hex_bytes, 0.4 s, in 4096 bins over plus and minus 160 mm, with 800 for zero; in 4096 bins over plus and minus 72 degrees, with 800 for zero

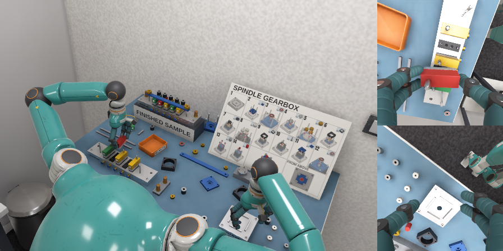R 252 880 639, 0 100 0, -99 0 -15, 64, tips 0 -41 145, 12 40 147, -12 40 146. L -218 886 1010, 1 100 0, -36 0 -93, 51, tips 0 34 145, 12 -34 147, -12 -34 146. Base. Camera 1014, 4 62 79, 100 -7 0

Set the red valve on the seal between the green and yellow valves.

8008008008008008007D98008008008008008008008008006E9864A668018118E2B68800800800800800800800800800800800800
